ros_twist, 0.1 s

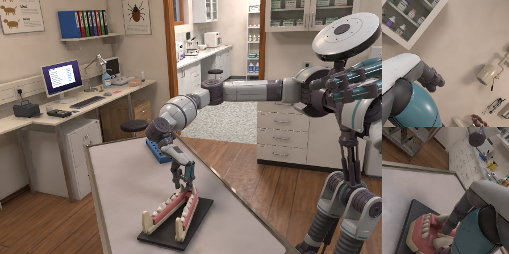R 717 -20 88, 11 24 -96, -64 76 11, 12, tips 22 34 153, 23 81 155, 9 53 85. L 549 583 598, 91 -35 -22, -39 -91 -17, 119, tips 21 14 152, 30 -130 154, 6 -130 154. Base. Camera 939 1097 740, -22 -92 -33, -97 25 -5

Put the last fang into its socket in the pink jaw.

right_twist: {linear: {x: 0.075, y: 0.004, z: 0.146}, angular: {x: 0.05, y: -0.05, z: -0.55}}
right_gripper: {position: 0.012}
right_thumb: {thumb_x: 0.000, thumb_y: 0.000, thumb_z: 0.000}
right_index: {index_x: 0.000, index_y: 0.000, index_z: 0.000}
right_middle: {middle_x: 0.000, middle_y: -0.020, middle_z: 0.012}
left_twist: {linear: {x: 0.000, y: 0.000, z: 0.000}, angular: {x: 0.00, y: 0.00, z: 0.00}}
left_gripper: {position: 0.119}
left_thumb: {thumb_x: 0.000, thumb_y: 0.000, thumb_z: 0.000}
left_index: {index_x: 0.000, index_y: 0.000, index_z: 0.000}
left_middle: {middle_x: 0.000, middle_y: 0.000, middle_z: 0.000}
cmd_vel: {linear: {x: 0.000, y: 0.000}, angular: {z: 0.00}}
